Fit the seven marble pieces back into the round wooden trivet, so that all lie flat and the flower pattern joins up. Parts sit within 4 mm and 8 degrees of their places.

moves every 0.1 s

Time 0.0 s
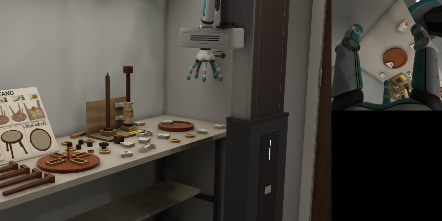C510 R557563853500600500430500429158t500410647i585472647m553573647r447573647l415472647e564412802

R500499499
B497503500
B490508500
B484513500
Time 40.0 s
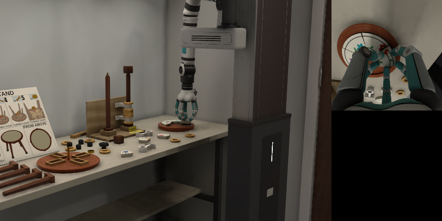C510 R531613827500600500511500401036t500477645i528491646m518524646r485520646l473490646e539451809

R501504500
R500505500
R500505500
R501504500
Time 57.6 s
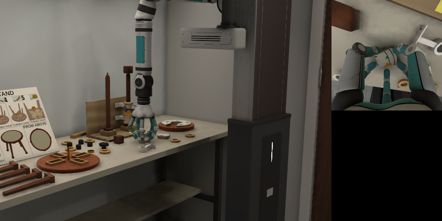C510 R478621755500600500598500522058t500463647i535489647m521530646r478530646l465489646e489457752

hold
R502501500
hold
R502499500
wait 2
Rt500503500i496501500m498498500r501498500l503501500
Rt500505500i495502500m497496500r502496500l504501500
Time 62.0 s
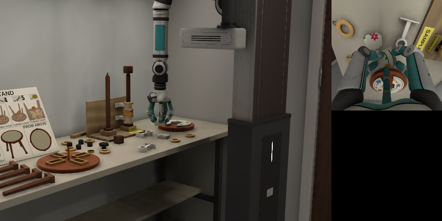C510 R496608787499600501488499599039t500476645i530490646m519525646r484522646l469489646e507444782

R515499528499464499500
R515498528499464499500
R514499528499465500500e520502519
R515500528498465500500e523504515
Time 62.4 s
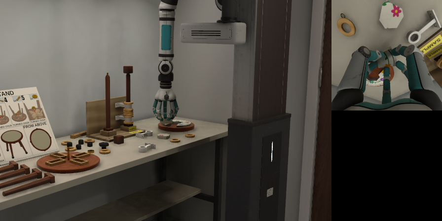C510 R503608799500600501438499578039t500476645i530490646m519525646r484522646l469489646e514444791

R516498528498464499500
R517492532498457499500
R520492538498449500500
R520498537498449500500
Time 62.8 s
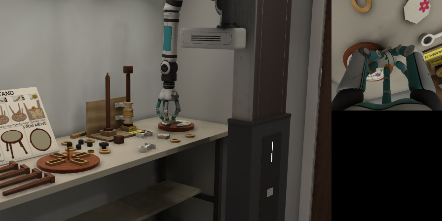C510 R509609809501600501412500548039t500476645i530490646m519525646r484522646l469489646e519445795

R518503533498455501500
R513507523499468501500
R508509512500482500500
R503506502
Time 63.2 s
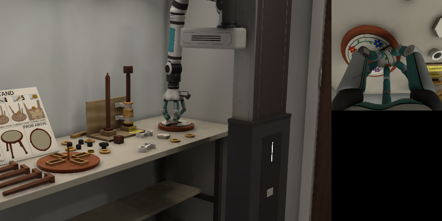C510 R513611818500600499400500508039t500476645i530490646m519525646r484522646l469489646e525449801

R500502498
hold
hold
hold
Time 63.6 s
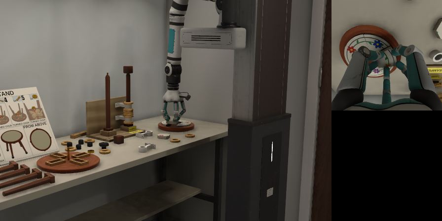C510 R513612818500600500400500507039t500476645i530490646m519525646r484522646l469489646e525450801

R501500500
R501501500
R500502500500500501500
R500504500
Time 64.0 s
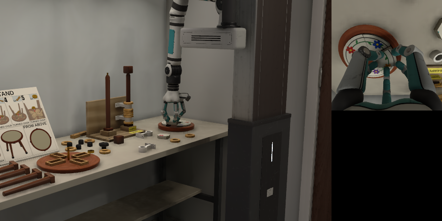C510 R513613818500600500400500507039t500476645i530490646m519525646r484522646l469489646e525450801

R501505500
R501504500
R501504499
R501505499
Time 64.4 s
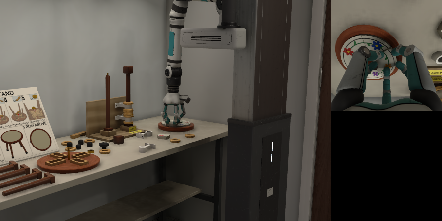C510 R513616818500600500400500507039t500476645i530490646m519525646r484522646l469489646e525453802

R501504499
hold
R501500499
hold
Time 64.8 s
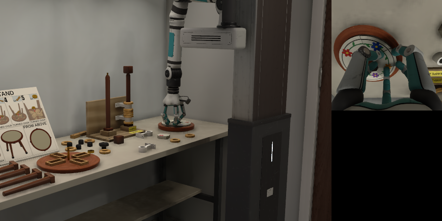C510 R513617818500600500400500507039t500476645i530490646m519525646r484522646l469489646e525454802

hold
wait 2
Rt500505498i488504495m492491495r507492495l511504496
Rt500498500i495502498m496496498r502498498l505502498
Rt500490501i503499500m501503500r497505500l498500500
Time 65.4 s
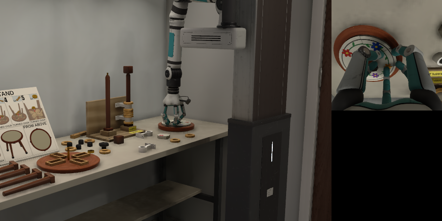C510 R513617818500600500400500507040t500475645i530490646m519524646r483522645l469489646e525454802

Rt500487502i506498501m503505501r495508501l496499501
Ri507498501m504506501r494508502l495499501
Ri504499501m502504501r496505501l497499501
hold
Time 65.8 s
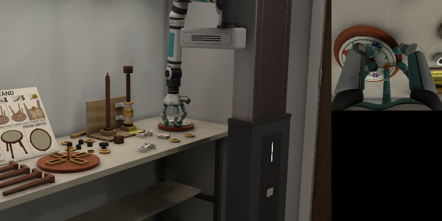C510 R513617818500600500400500507057t500463647i535489647m522530646r478530647l465488647e524454802

hold
R501499500
R501497500
R501493500
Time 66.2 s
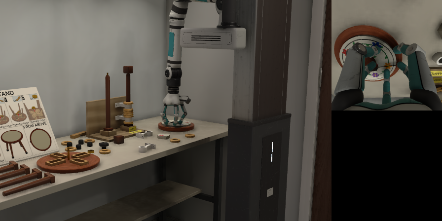C510 R513617818500600500400500507058t500463647i536489647m522530647r478530646l465488647e525454802

R501487500
R500484498
R499486493500502500500
R496490483500507500500
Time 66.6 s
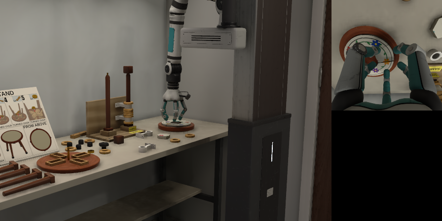C510 R513611817500600500400500508058t500463647i536489647m522530647r478530646l465488647e525448800

R493496469500513500500
R493499468500513500500
R496499479500508500500
R498499489500504500500
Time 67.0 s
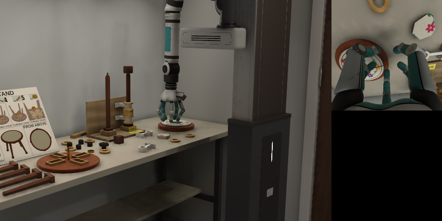C510 R510610805500600500403500525059t500463647i536489647m522530647r478530646l465488647e519446795

R499499493499503500500
R499499493500503500500
R499499493500503500500
R499500492500503500500
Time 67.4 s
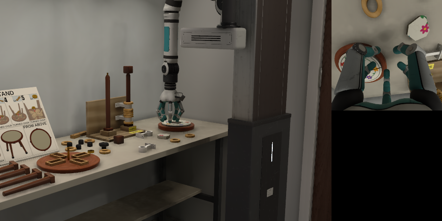C510 R509610802500600500404500529059t500463647i536489647m522530647r478530646l465488647e517446793

R498499492500503500500
R498499492500503500500
R499499493500504500500
R500499493500503500500
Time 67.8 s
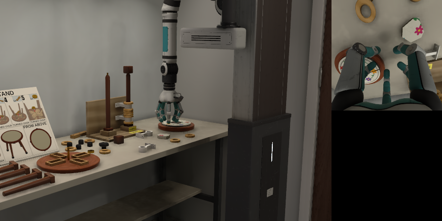C510 R508610798500600500406500535059t500463647i536489647m522530647r478530646l465488647e515446791

R499499492500503500500
R499500492500503500500
R499500492500503501500
R499499492500503501500
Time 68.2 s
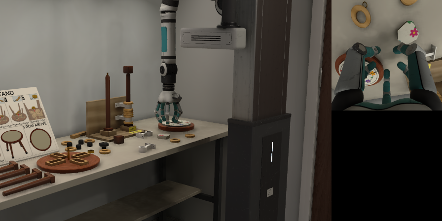C510 R507610795500600500408500538059t500463647i536489647m522530647r478530646l465488647e513446789

R497499483499507501500
R492501465499515501500
R489505456499518501500
R491510462500515501500
